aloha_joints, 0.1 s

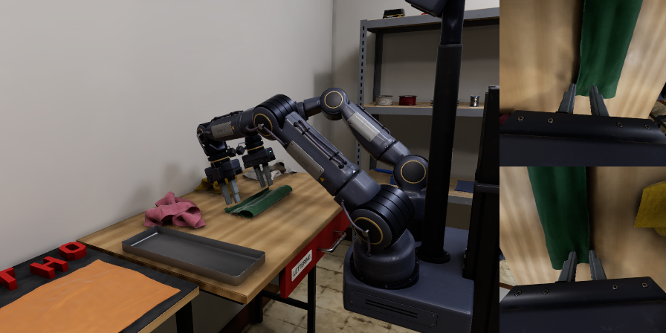R joints -10 53 6 56 -18 95 -70, 539 -119 838, -33 0 -94, 94 1 -33, 21. L joints -16 54 -1 54 -12 95 -69, 541 95 840, -32 0 -95, -95 -2 32, 23. Torso joints 358. Base. Camera -106 1013 1219, 52 -82 -24, -85 -53 -3
[-0.272, 0.946, -0.021, 0.948, -0.216, 1.661, -1.207, 0.21, -0.178, 0.918, 0.105, 0.983, -0.319, 1.666, -1.227, 0.19, 0.358, 0.000, 0.000, 0.000]

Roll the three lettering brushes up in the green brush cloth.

[-0.292, 0.910, -0.019, 0.964, -0.220, 1.653, -1.193, 0.34, -0.190, 0.899, 0.101, 0.955, -0.317, 1.687, -1.202, 0.27, 0.358, 0.000, 0.000, 0.000]
